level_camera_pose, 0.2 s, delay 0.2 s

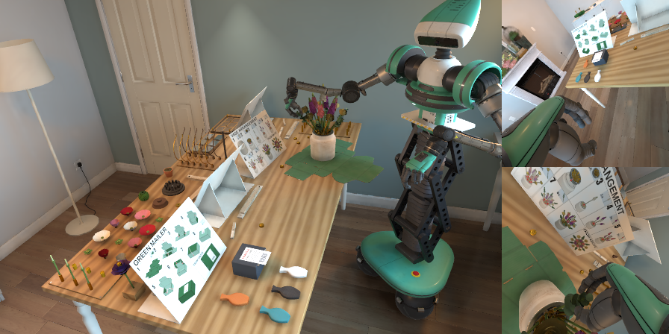R 214 848 2056, 63 77 9, -68 48 56, 20, tips 15 27 124, 24 63 125, 6 61 124, -10 43 56, -22 42 51. L 559 827 1212, 0 100 0, 92 0 39, 28, tips 15 -25 124, 24 -68 126, 6 -69 125, -10 -40 66, -21 -39 60. Base. Camera 1152, -4 50 87, 100 9 0
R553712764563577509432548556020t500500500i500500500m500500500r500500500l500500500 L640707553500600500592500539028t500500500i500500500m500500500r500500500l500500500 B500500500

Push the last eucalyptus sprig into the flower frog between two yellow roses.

R555714765563577509433549556004t500512497i499495498m500494498l501499500 Lr500499500
